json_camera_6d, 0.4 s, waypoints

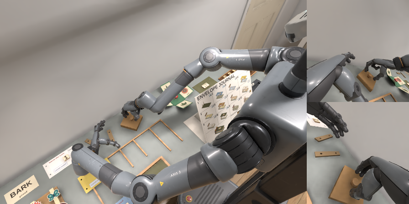R -130 86 1114, 2 64 77, -88 -35 32, 46, tips 16 16 124, 26 78 125, 6 78 125, -13 40 66. L -208 163 981, 75 -13 65, 58 59 -56, 96, tips 17 37 106, 32 -130 106, 6 -131 107, -20 -130 104. Base. Camera 964, -2 -64 -77
{"right": {"position": [-0.130, 0.086, 1.114], "rotation": [-0.477, 0.679, -0.558, -0.879, -0.354, 0.321], "gripper": 0.046, "thumb": [0.016, 0.016, 0.124], "index": [0.026, 0.078, 0.125], "middle": [0.006, 0.078, 0.125], "ring": [-0.013, 0.040, 0.066]}, "left": {"position": [-0.208, 0.163, 0.981], "rotation": [0.312, -0.794, -0.521, 0.581, 0.594, -0.557], "gripper": 0.096, "thumb": [0.017, 0.037, 0.106], "index": [0.032, -0.130, 0.106], "middle": [0.006, -0.131, 0.107], "ring": [-0.020, -0.130, 0.104]}, "base": [0.000, 0.000, 0.000]}

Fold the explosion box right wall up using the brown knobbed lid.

{"right": {"position": [-0.130, 0.095, 1.125], "rotation": [-0.477, 0.679, -0.558, -0.879, -0.354, 0.320], "gripper": 0.046, "thumb": [0.017, 0.016, 0.124], "index": [0.026, 0.078, 0.125], "middle": [0.006, 0.078, 0.125], "ring": [-0.013, 0.041, 0.065]}, "left": {"position": [-0.208, 0.163, 0.981], "rotation": [0.312, -0.794, -0.521, 0.581, 0.594, -0.557], "gripper": 0.096, "thumb": [0.017, 0.037, 0.106], "index": [0.032, -0.130, 0.107], "middle": [0.006, -0.131, 0.108], "ring": [-0.021, -0.130, 0.104]}, "base": [0.000, 0.000, 0.000]}
